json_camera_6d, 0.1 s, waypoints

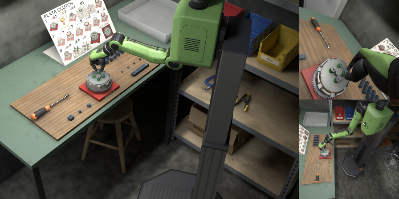R -259 -155 2100, -1 65 76, -97 -20 15, 5, tips 13 32 125, 16 60 125, 7 44 76, -10 41 68. Base. Camera 2317, 4 -73 -69
{"arm": {"position": [-0.259, -0.155, 2.100], "rotation": [-0.252, 0.731, -0.633, -0.968, -0.200, 0.155], "gripper": 0.005, "thumb": [0.013, 0.032, 0.125], "index": [0.016, 0.060, 0.125], "middle": [0.007, 0.044, 0.076], "ring": [-0.010, 0.041, 0.068]}, "base": [0.000, 0.000, 0.000]}

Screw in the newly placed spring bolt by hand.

{"arm": {"position": [-0.259, -0.155, 2.100], "rotation": [-0.256, 0.731, -0.633, -0.967, -0.202, 0.158], "gripper": 0.012, "thumb": [0.015, 0.028, 0.125], "index": [0.015, 0.065, 0.125], "middle": [0.007, 0.044, 0.076], "ring": [-0.010, 0.041, 0.067]}, "base": [0.000, 0.000, 0.000]}
